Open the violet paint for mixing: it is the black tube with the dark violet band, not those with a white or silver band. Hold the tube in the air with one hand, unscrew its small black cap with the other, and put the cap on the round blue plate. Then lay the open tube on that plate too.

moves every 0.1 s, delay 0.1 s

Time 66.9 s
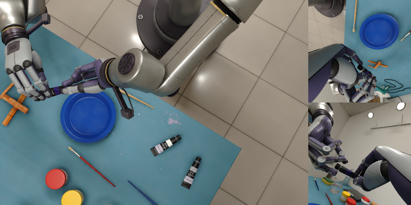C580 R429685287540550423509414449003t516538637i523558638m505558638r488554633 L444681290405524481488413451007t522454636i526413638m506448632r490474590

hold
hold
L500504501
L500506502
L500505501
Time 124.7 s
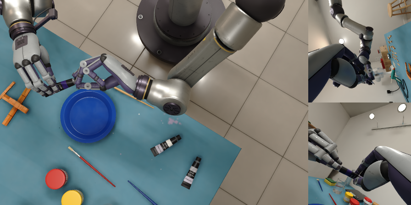C580 R434685290540550423509414449002t516538637i523557638m505557638r488555633 L450686295406517472533534412003t516460637i524431639m506450633r489472571

Lt501503499i500498499m500496500
Lt500508500i501493499m500485502r500500507
Lt500509500i501492499m500483503r500499510
Lm500475504r500499512
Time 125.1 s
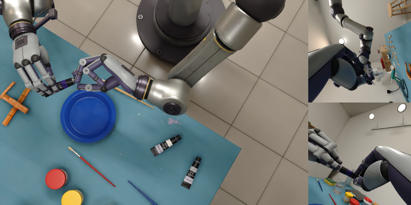C580 R434685290540550423509414449002t516538637i523557638m505557638r488555633 L451686295406517472533534412019t516467636i525425638m506438634r489472576

Li500499500m500481503r500498510
Rt501526491 Li500503500m500494502r500498507
Li500504500m500503501r500498504
Lr500499502
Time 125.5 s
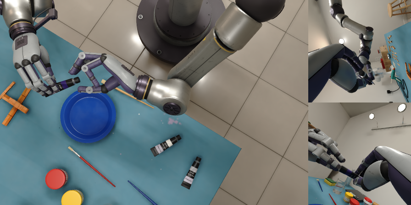C580 R434685290540550423509414449002t516538637i523557638m505557638r488554633 L450686295406517472533534412029t516470636i525425638m506424638r489470587

Lm500503500
Li500501500r500500501
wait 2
L501500502
L501500503
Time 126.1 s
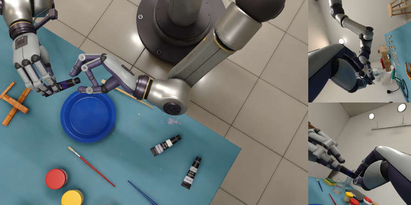C580 R434685290540550423509414449002t516538638i523557638m506557638r488554633 L451686296406517472533534412027t516470636i524427638m506427638r489470588

hold
hold
Rt501526489m500498499
hold
